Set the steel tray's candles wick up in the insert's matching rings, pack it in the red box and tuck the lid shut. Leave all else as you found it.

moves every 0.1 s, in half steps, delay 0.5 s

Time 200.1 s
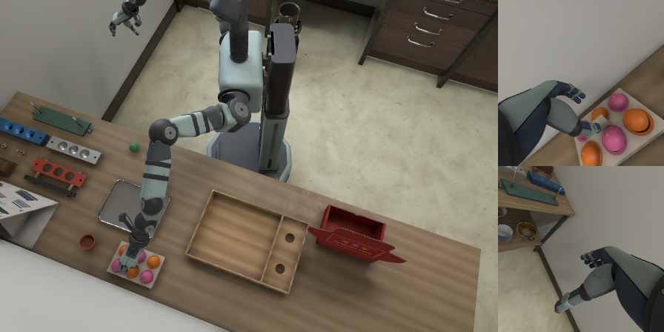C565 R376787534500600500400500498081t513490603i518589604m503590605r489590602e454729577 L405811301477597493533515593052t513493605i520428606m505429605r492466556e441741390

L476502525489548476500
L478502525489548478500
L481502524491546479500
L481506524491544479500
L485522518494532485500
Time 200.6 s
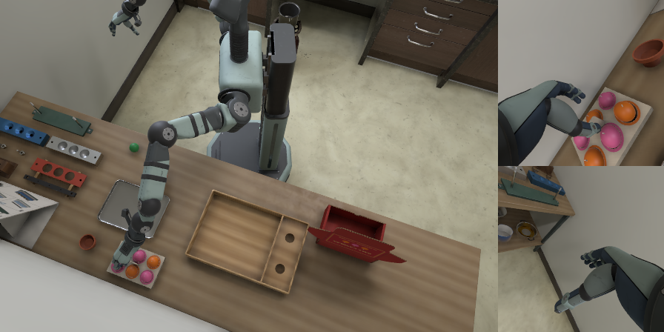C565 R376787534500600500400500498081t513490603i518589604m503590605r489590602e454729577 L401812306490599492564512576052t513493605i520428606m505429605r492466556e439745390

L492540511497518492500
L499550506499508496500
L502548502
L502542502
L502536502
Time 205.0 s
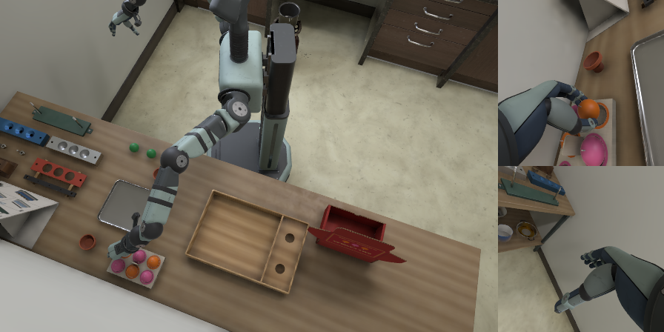C565 R376787534500600500400500498081t513490603i518589604m503590605r489590602e454729577 L394824312492600505593505538033t513484605i520438606m505439605r491464547e449756373

L504502503
hold
hold
L502500502t500494499i500504499m500503499
L502498502t500501500i500501500m500501500
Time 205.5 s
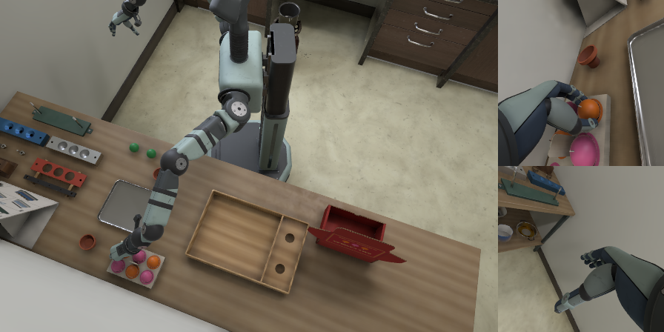C565 R376787535500600500400500498081t513490603i518589604m503590605r489590602e454729577 L394829312492600505593505538033t513484605i520438606m505439605r491464547e448760373

Li500499500m500499500
hold
Lt500501500i500499500m500499500
L504494503i500499500m500499500
L502474502t500505500i500494500m500495500
L502450502t500507500i500492500m500492500r500501504
L502428502t500505500i500494500
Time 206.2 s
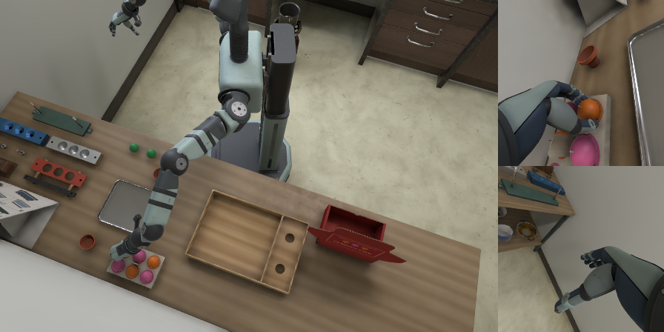C565 R376787534500600500400500498081t513490603i518589604m503590605r489590602e454729577 L394829312493600505593505538036t512486605i520437606m505438605r491464547e448760373

L504418501500496502500t500502500m500497500r500501504
L513434494499480504500r500501505e493462523
L522460485501460506500
L525478479501448510500
L529486478501446510500
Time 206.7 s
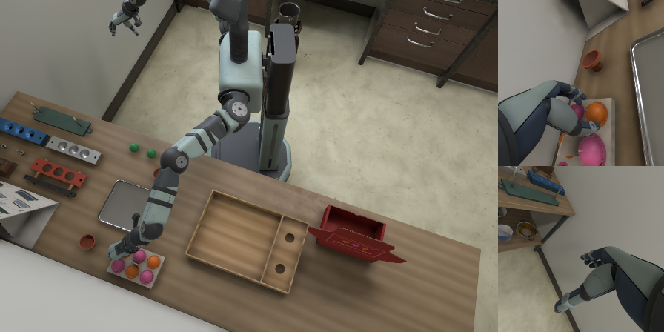C565 R376787534500600500400500498081t513490603i518589604m503590605r489590602e454729577 L394822312492600505592505538047t512491605i520431606m505432605r492465549e448757373

L532490476499444510500i500501500r500500501
L531492478499444510500
L527492479501446510500
L525494481501452510500
L518504486499466506500
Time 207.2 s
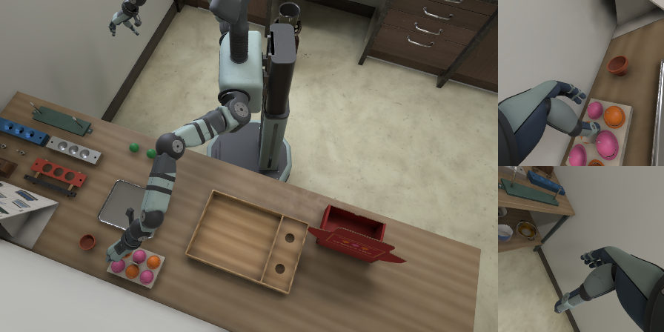C565 R376787534500600500400500498081t513490603i518589604m503590605r489590602e454730577 L398810309485599503577510563050t512492605i520429606m505430605r492466555e446746380

L513514492499478504500
L506512499500490502500
L504504501
hold
hold
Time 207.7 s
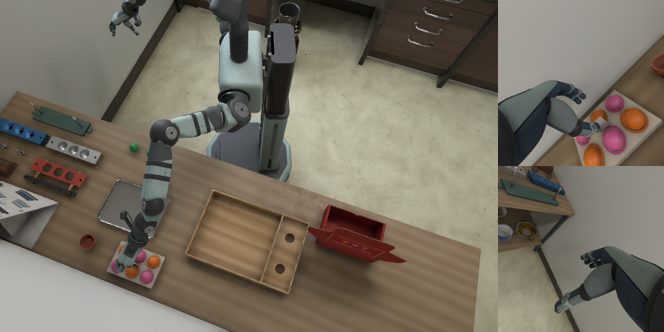C565 R376787534500600500400500498081t513490603i518589604m503590605r489590602e454730577 L405809302477597494537515592049t512492605i520430606m505430605r492466555e441741390

L504508503t500499500m500502500
L502518502500498500500t500495500i500504500m500505500
L502522500t500492500i500508500m500509500
L502522500500498500500t500489500i500510500m500510500
L504524503t500489500i500511500m500510500
L502526502t500494500i500507500m500505500
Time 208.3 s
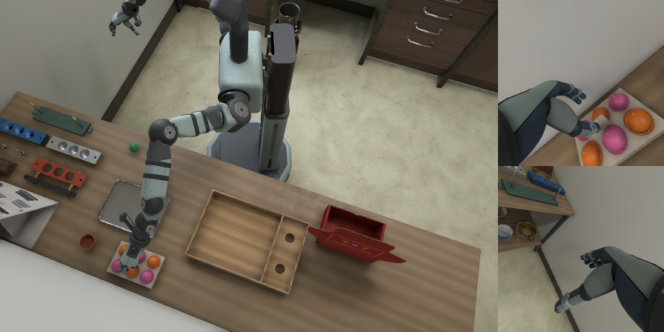C565 R376787534500600500400500498081t513490603i518589604m503590605r489590602e454730577 L406811301476597493533515593049t512492605i520430606m505430605r492466555e441742390

L502528502t500496500i500505500m500504500
L502528502t500498499i500503499m500502499
L502518502t501494499i499504499m500504499r500500499
Lt500498500i500500499m500501500r500501500
Lt500498500i500501500m500501500r500500499
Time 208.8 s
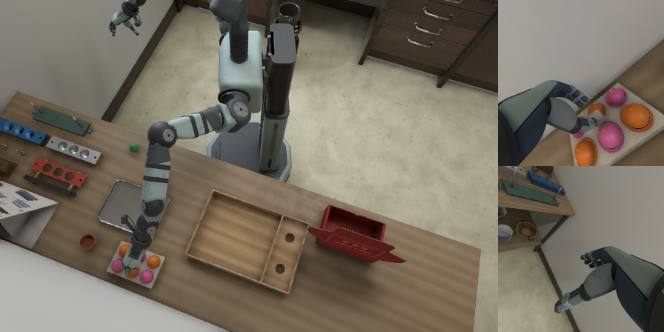C565 R376787534500600500400500498081t513490603i518589604m503590605r489590602e454730577 L406817301476597493532515594028t512481605i520441606m505441606r492466555e439745389

Lt500501500i500498500m500499500r500500501
R504500503498500500500 Lt500499500i500500501m500501500
R505500507488500496500 Lt500496500i500504500m500504500
R508500513475498493500
R513500520463498491500 Lt500496500i500506500m500505500
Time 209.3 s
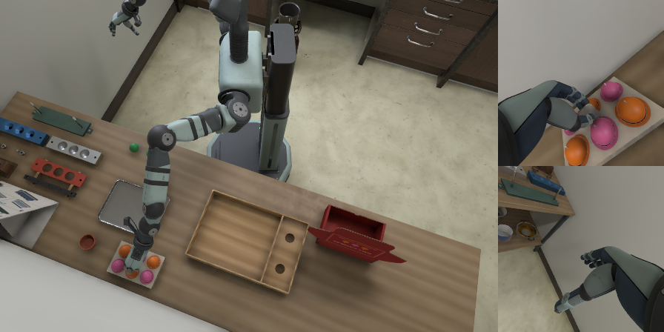C565 R376787534500600500400500498081t513490603i518589604m503590605r489590602e454730577 L406823301476597493532515594016t513475604i520447605m505446605r492467555e438748388

R515502522457496490500 Lt500496500i500505500m500505500
R517502523455496488500 Li500505500m500505500
R515502520455496488500 Lt500496500i500506500m500505500
R515502520453496488500 Lt500496500m500505500
R515504520454496486500 Lt500496500i500500499m500499500
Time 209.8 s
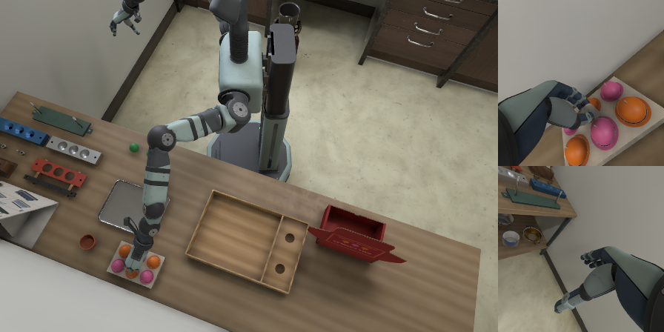C565 R377787536504599485400504497081t513490603i518589604m503590605r489590602e456734583 L406823301476597493532515594008t513471604i520450605m505450605r492466556e438748388

R515504520454498486500 Lt501488496i498508497m499506497r500500499
R516506518457498488500 Lt503476488i496514493m499512492r500500497
R511504512473498494500 Lt505467480i495519490m498517489e513486492
R505500505 L504498501i494516491m500515491e535468479
L504498499498500500500t505467480m501514491r500500498e551460469
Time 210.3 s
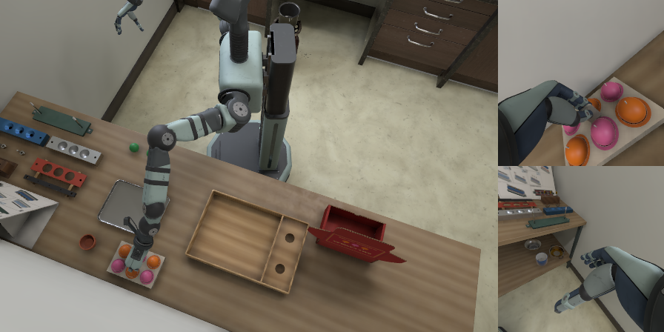C565 R381787540516583447401513490081t513490603i518589604m503590605r489590602e462748596 L406823301476597493532515594000t513468605i521455606m505455606r492466556e439748388

L502496498t505468481i495517491r500500498e557464463
Lt504469481r500500498e560472460
Le562482458
L502494500r500500498e562492458
L502494500e562502458
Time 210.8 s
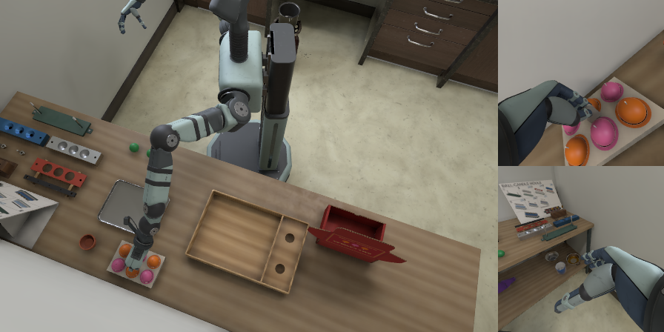C565 R383788541521569431402515486081t513490603i518589604m503590605r489590602e465754600 L406823302477597492532515594000t513466604i521457606m505457605r492466553e445742384

Le562510458
L502494500r500499498e562520456
R503500505492500497500 L502486500e549516468
R509502511477498493500 L502464502e523494493
R514506518461498489500 L501438504
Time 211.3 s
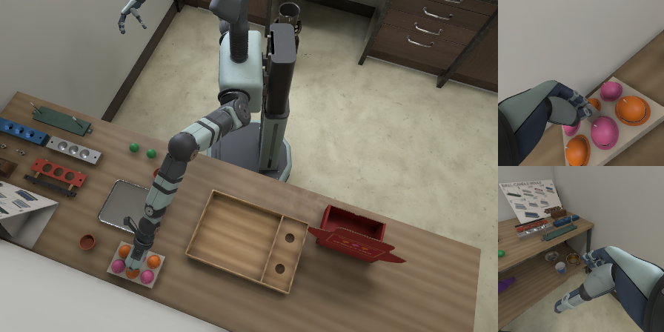C565 R383788541521569431402516486081t513490603i518589604m503590605r489590602e465754600 L406823301477597492532515594000t513466604i520456606m505457605r492466550e458738376

R517508523453498488500 L499414508i495519490r500499499
R517508521453496488500 L495410522500502500500
R516506516455496488500 L481424548500508500500e492448543
R514506514461498489500 L468450574500514500500e487450549
R512506514469498492500 L457470591500516500500e488460543
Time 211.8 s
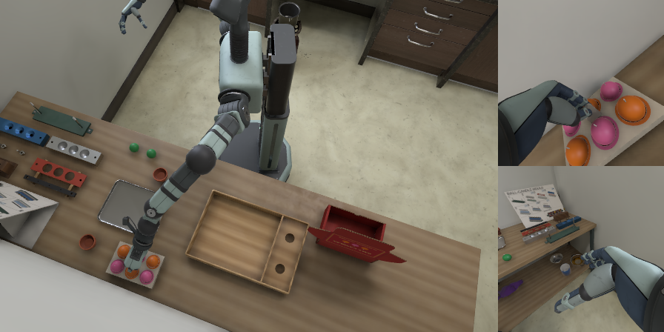C565 R384788542524561424403517483081t513490603i518589604m503590605r489590602e466756600 L406819301477597493532515594000t513466604i520456606m505457605r492465548e472740367

R509502509478498495500 L456478601500516500500
R508500503 L460482604500518500500
R504498501496500499500 L462484604500518500500
L466484604500520500500
R502500500 L469484607502520500500
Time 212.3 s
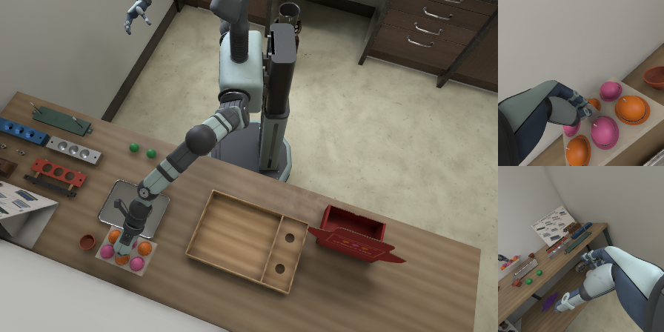C565 R388789546531522408406519473081t513490603i518589604m503590605r489590602e471769605 L399801315476597494539515591000t513466604i520456606m505457605r492464547e472726378

L473482607502520500500
L477480608500520500500
L481482608500520500500t503470482r500499500
L485482609500520500500
L489482610500520500500
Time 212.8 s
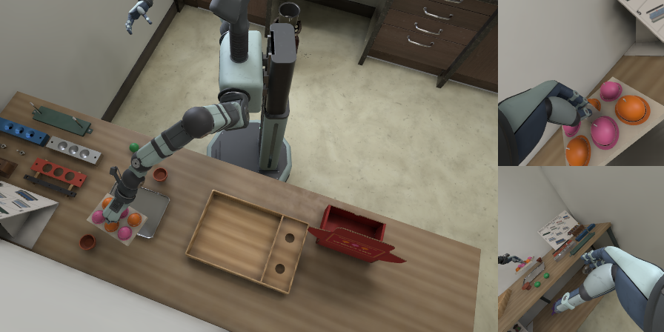C565 R389789546532517407406519472081t513490603i518589604m503590605r489590602e471770605 L389797343476597498554515583000t513466604i520456606m505457605r492464547e471718389

L493480612502522500500
L497480611502522498500
L501480609500522498500e512484534
L505480610500524500500e513488524
L509482610502524500500e514500490
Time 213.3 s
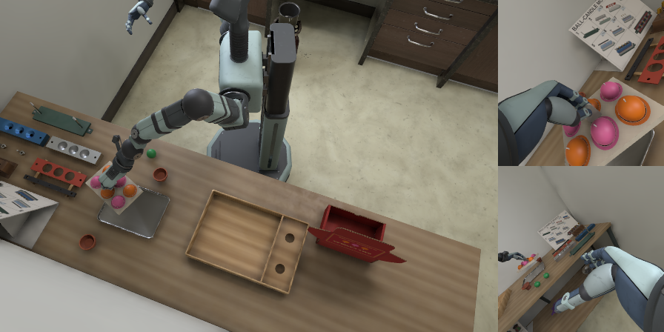C565 R389789546532517407406519472081t513490603i518589604m503590605r489590602e471770605 L384793369476597502567516573000t513466604i520456606m505457605r492463547e471713397

L513484609502524500500e507506475
L518488607500524500500e502504486
L520492608500526500500e497498510
L524496608500526500500e497494524
L525498610502526500500e493496523
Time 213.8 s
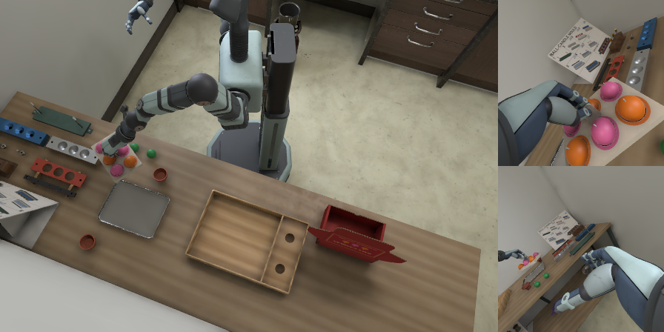C565 R389789546532517407406519472081t513490603i518589604m503590605r489590602e471770605 L383788399477597507580515557000t513466604i520456606m505457605r492463547e474708407

L528500607502526500500e483504506
L529500601500526498500e471512490
L527498586500524500500e466516485
L520498563502518500500e469514490
L513498540502510500500e476510495
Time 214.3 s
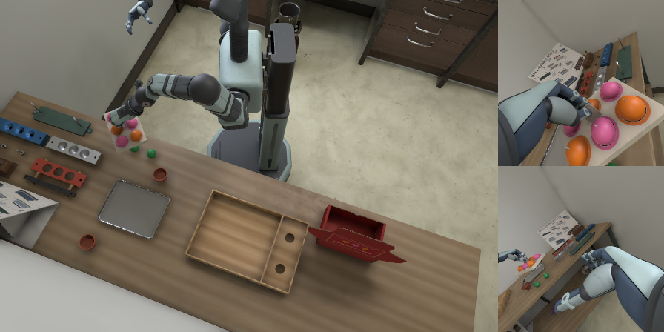C565 R389789546532517407406519472081t513490603i518589604m503590605r489590602e471770605 L388786428479597512591515538000t513466604i520456606m505457605r492463547e476707406

L508498517e486506498
L504498503500502500500
L502498498
hold
hold
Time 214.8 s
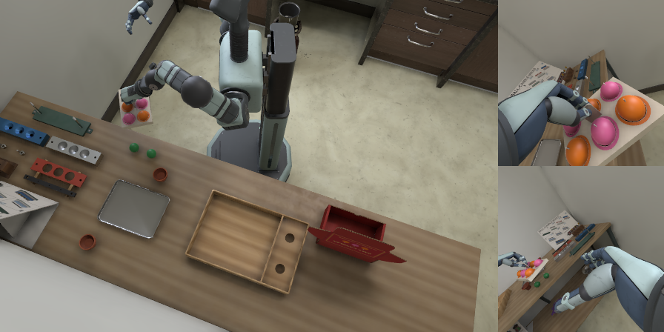C565 R389789546532517407406519472081t513490603i518589604m503590605r489590602e471770605 L394786451482597516597515520000t513466604i520456606m505457605r492463547e470710406

hold
L503498496
L503498494t502470482i495518490m499514491
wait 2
Li495517491
hold
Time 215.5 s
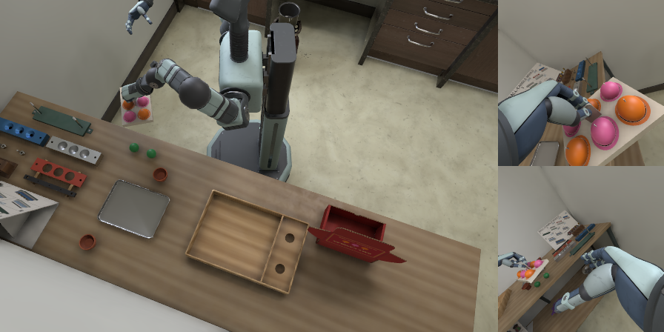C565 R389789546532517407406519472081t513490603i518589604m503590605r489590602e471770605 L394786453482597516597515518000t513466604i520456606m505457605r492463547e468710405

B496501505
B489504515
B479507527
B470509539
B461511551
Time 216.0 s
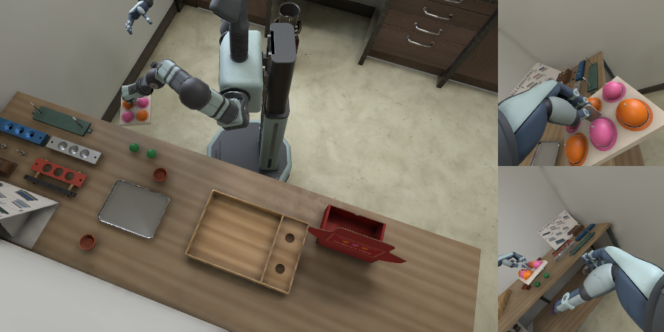C565 R389789546532517407406519472081t513490603i518589604m503590605r489590602e471770605 L394786452482597516597515518000t512466604i520457605m504456605r492463547e468710405

B454513560
B448514568
B443515573
B440516578
B439516579
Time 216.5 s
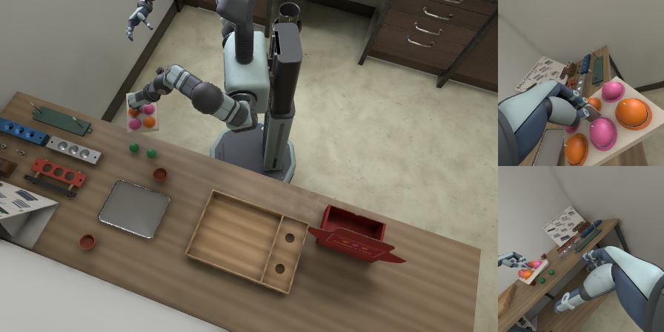C565 R392789535538517409408519465081t513490603i518589604m503590605r489590602e471770600 L404786442481597515596515525000t511466603i519457605m504456605r492463547e482710400

B439516580
B441515576
B444514572
B450513565
B456512558
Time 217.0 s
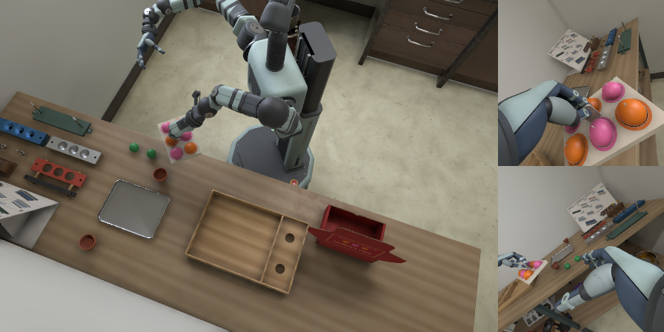C565 R411789499560517421420519443081t513490603i518589604m503590605r489590602e471770581 L446786411478597510586515548000t511466603i519457605m504456605r492463547e531710390

B464511547
B473509536
B483506524
B491503512
B497505507
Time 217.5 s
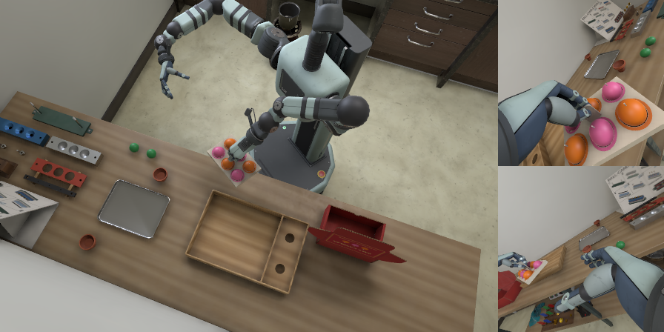C565 R441789466579517441438519424081t513490603i518589604m503590605r489590602e476770560 L498786391476597504570515570000t511466603i519457605m504456605r492463547e585710393

B499513512
B497526524
B494538535
B492548544
B490556552
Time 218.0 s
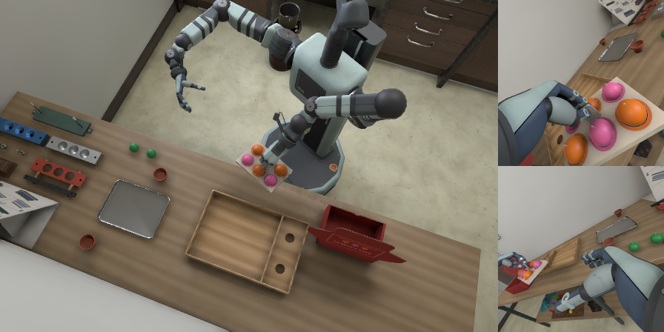C565 R456789454585517450448519417081t513490603i518589604m503590605r489590602e480770552 L522786386475597501561515577000t511466603i519457605m504456605r492463547e608710399

B488562558
B488565561
B488566562
Lt505470482m499516490 B488565561
B488562558
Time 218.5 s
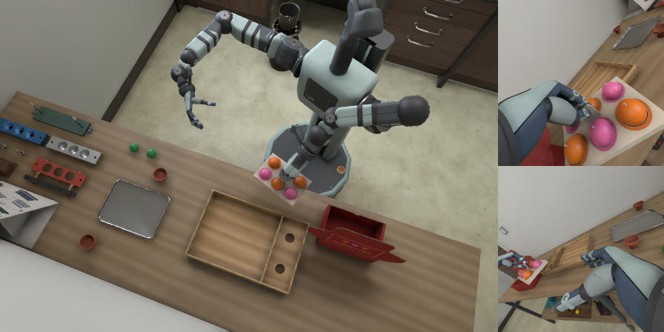C565 R471789431589517459456519412081t513490603i518589604m503590605r489590602e485770532 L543786370476597498554515583000t511466603i519457605m504456605r492463547e629711391

B490556552
B492548545
B493539536
B495527526
B498516515
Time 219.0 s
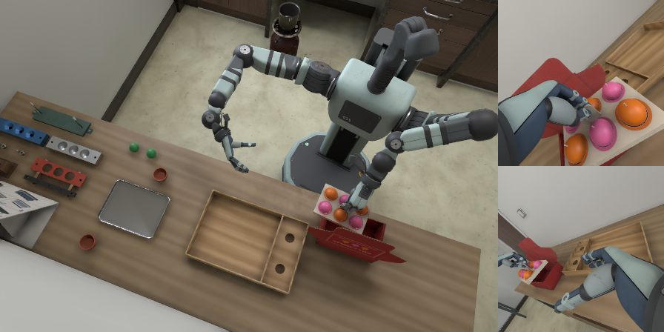C565 R519789383597517481478519404081t513490603i518589604m503590605r489590602e511770481 L603786341477597493532515593000t512466604i519457605m505456605r492463547e685710382

L495496505
hold
hold
hold
hold
